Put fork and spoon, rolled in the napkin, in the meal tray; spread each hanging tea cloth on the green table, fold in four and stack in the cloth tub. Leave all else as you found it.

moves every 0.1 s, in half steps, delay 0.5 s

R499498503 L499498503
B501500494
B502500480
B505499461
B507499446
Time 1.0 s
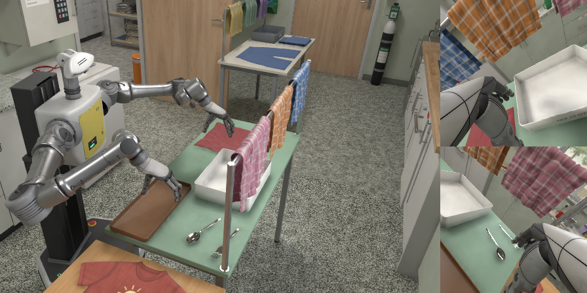C531 R458707515500600500599500485104t509490633i525612635m507613635r489613631e366685470 L506712636500600500401500514104t509510633i525388635m507387635r489387631e457693720

B508499439
B507499439
B506499447
B504499462
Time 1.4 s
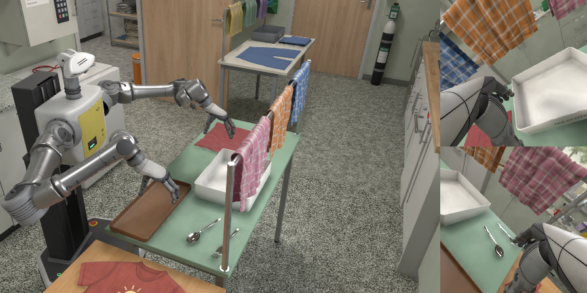C531 R452707509500600500598500480104t509490633i525612635m507613635r489613631e359685468 L508712627500600500402500520104t509510633i525388635m507387635r489387631e462693713

R497496505 B502500481
hold
hold
hold
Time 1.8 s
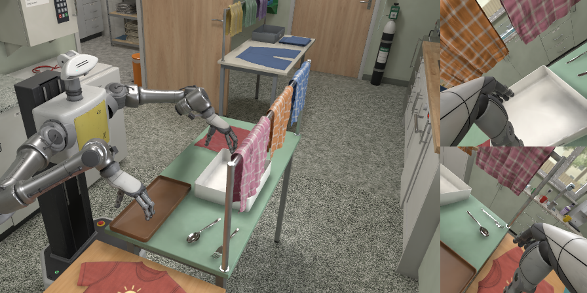C531 R434707489500600500593500464104t509490633i525612635m507613635r489613631e335685466 L508712597500600500407500536104t509510633i525388635m507387635r489387631e478693690

hold
hold
hold
hold
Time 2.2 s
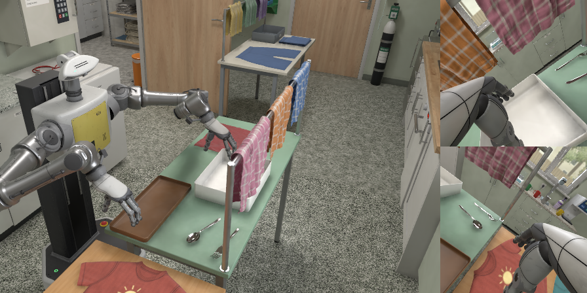C531 R430707487500600500592500461104t509490633i525612635m507613635r489613631e330685466 L508712592500600500408500539104t509510633i525388635m507387635r489387631e481693685

R511498507t500501500i500499500m500499500r500499500
R525498513t501504501i500495501m500495500r500495500
R544500519500502500500t501508501i500492501m500492500r500492500
R559500525t502510500i500490500m500490500r500490500
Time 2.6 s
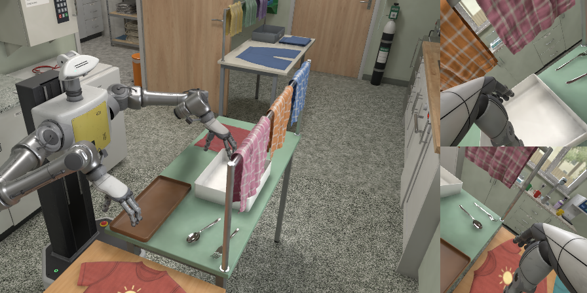C531 R430707486500600500592500461104t509490633i525612635m507613635r489613631e330685466 L508712591500600500408500539104t509510633i525388635m507387635r489387631e481693685

R573502529500502500500t502511500i500490500m500489500r500489500
R582506532499504498500t502509500i500491499m500489500r500489500
R589510534t502509500i500491500m500489500r500489500
R591512534497504499500t502510500i500490500m500489500r500489500
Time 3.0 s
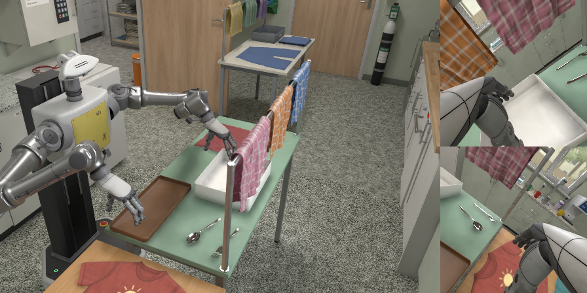C531 R435707488500600501592500460098t509494634i525607636m506608635r489608631e337687466 L508711591500600500408500539104t509510633i525388635m507387635r489387631e481693685

R590516532t502511500i500489500m500489500r500489500
R590518530499502498500t502510500i500489500m500489500r500489500e594522530
R589522528499504498500t502510500i500489500m500489500r500489500e586526533
R588524524t501509500i500489500m500489500r500490500
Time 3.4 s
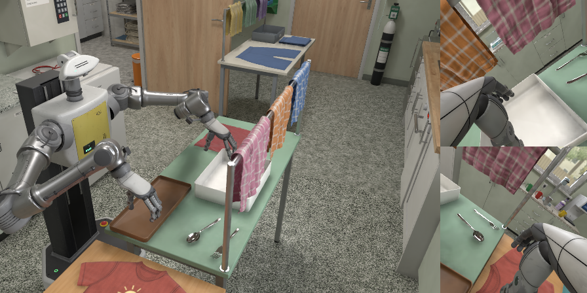C531 R451709494500600501591501458072t511506634i525595635m506595635r489595631e357691467 L508712591500600500408500539104t509510633i525388635m507387635r489387631e481693685

R588528524499504498500t501509500i500495500m500495500r500495500
R587530522499504498500t500502500i500496500m500496500r500497500
R588532520499504496500t500503500
R588534518499504496500t500501500i500497500
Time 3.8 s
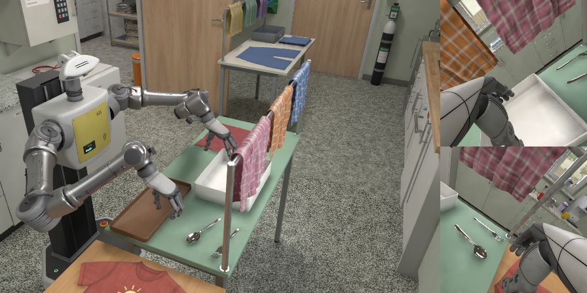C531 R470713500499600500590501456046t513519634i525581636m506581635r489581631e376695473 L508712592500600500408500539104t509510633i525388635m507387635r489387631e481693685

R585538516t501509498i500494498m500497499r500499500
R582540513499504498500t500501500i500500499m501500500e563518551
R579548510i500502500m500501500e559520552
R574554507e553522552
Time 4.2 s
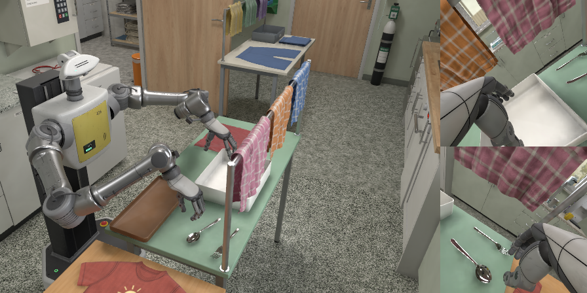C531 R489719504499600500589501454033t514525634i525574636m506574635r489575631e391696481 L508712592500600500408500539104t509510633i525388635m507387635r489387631e481693686

R564554504499502496500i500501501
R551548502499504496500
R536538501
R525526500
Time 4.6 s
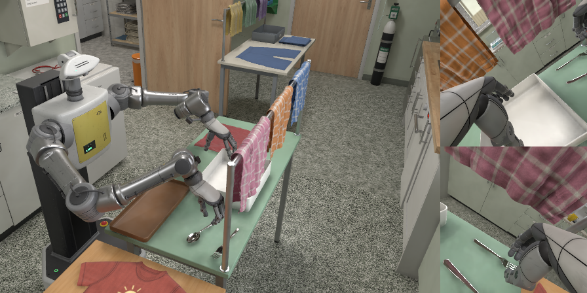C531 R506727507499600500588501452028t515529634i525572635m507573635r489574631e404699491 L508712592500600500408500539104t509510633i525388635m507387635r489387631e481693685

R512514498
hold
hold
hold
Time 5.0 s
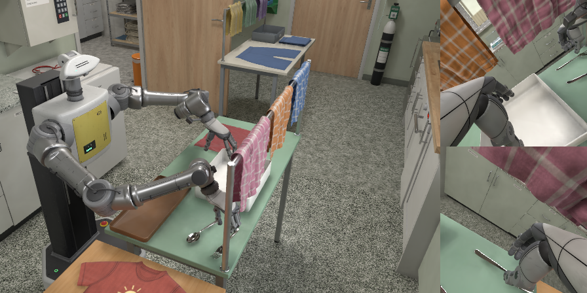C531 R518737508499600500587501451030t515527634i525574636m506574635r489574631e412701499 L508712592500600500408500539104t509510633i525388635m507387635r489387631e481693686

hold
hold
R496496499
hold
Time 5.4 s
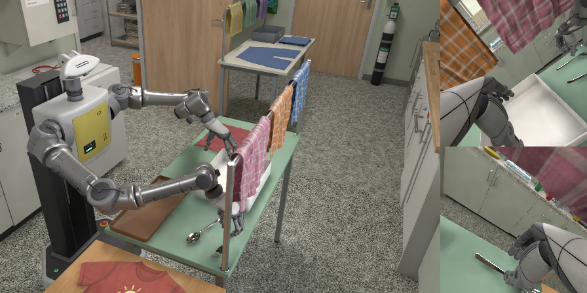C531 R520739508500600500587500451030t515527634i525574636m506574635r489574631e413702501 L508712592500600500408500539104t509510633i525388635m507387635r489387631e481693686

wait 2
R496502501
R496508501
R496518501
R498524501
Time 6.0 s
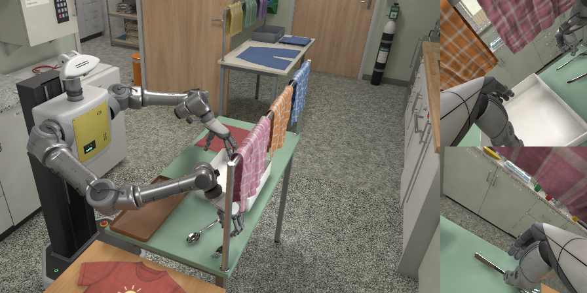C531 R519739508500600500587500451030t515527634i525574636m506574635r489574631e412702500 L508712592500600500408500539104t509510633i525388635m507387635r489387631e481693686

R497532499
R497534499
R496534499
R496528499
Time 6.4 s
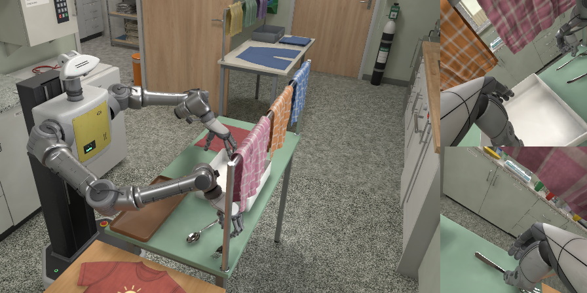C531 R519741508500600500587500451030t515527634i525574636m506574635r489574631e412703500 L508712592500600500408500539104t509510633i525388635m507387635r489387631e481693686

R496520499
R498512501
R498506501
hold
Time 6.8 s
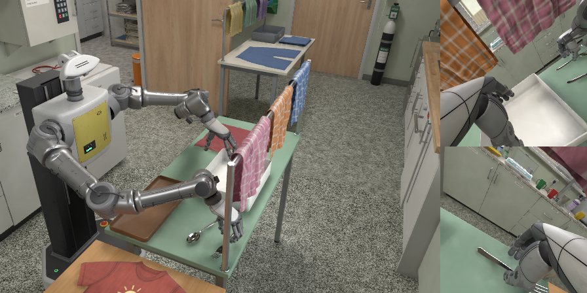C531 R519748508500600500587500451030t515527634i525574636m506574635r489574631e411706501 L508712592500600500408500539104t509510633i525388635m507387635r489387631e481693686

hold
hold
Rt500503500i500496500m500497500r500496500
Rt501505500i500494500m500495500r500495500
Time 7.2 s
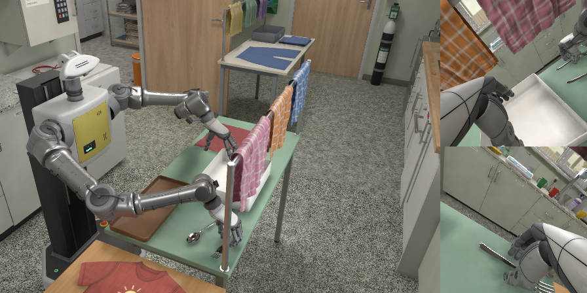C531 R519752508500600500587500451030t515527634i525574636m506574635r489574631e411708501 L508712592500600500408500539104t509510633i525388635m507387635r489387631e481693686

Rm500495500r500495500
Rt501504500i500494500m500495500r500495500
Rt501503500i500494500m500495500r500495500
Rt500503500i500494500m500495500r500495500
Rt501503500i500494500m500495500r500495500
Rt501504500i500494500m500495500r500495500
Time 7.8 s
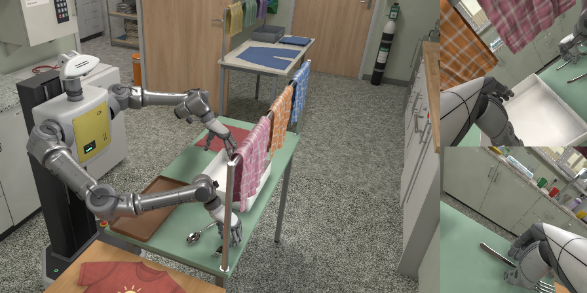C531 R519752508500600500587500451023t515531634i525569636m506571635r489570631e411708501 L508712592500600500408500539104t509510633i525388635m507387635r489387631e481693686

Ri500494500m500495500r500495500
Rt501504501i500495500m500495500r500495500
Rt500499500i500498499m500495500r500495500
Rt500501500i500496499m500499500r500495500
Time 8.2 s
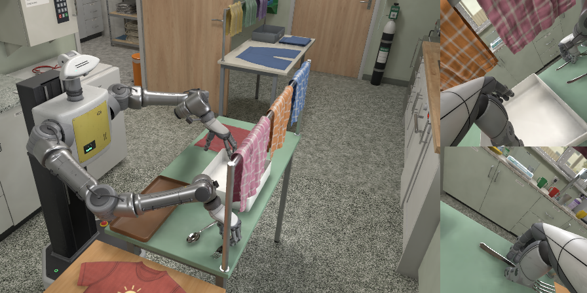C531 R519752508500600500587500451013t516534634i525563636m506565635r489564631e411708501 L508712592500600500408500539104t509510633i525388635m507387635r489387631e481693686

Rt501508497i499494497m500499498r500494500
Rt501509497i499495498m500500499
Rt501510497i499495498m500498499r500498499
Rt501508498i499497500r500496498
